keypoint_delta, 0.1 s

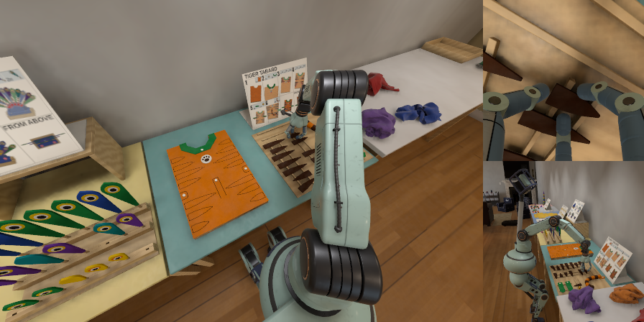R 292 665 640, 0 100 0, 90 0 44, 37, tips 0 -27 147, 23 13 147, -23 13 146. Base. Head -28 55. Camera 692, 0 82 57, 100 0 0

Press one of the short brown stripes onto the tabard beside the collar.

R500505500496500499504499503t500500500i500500500m500500500 B500500500
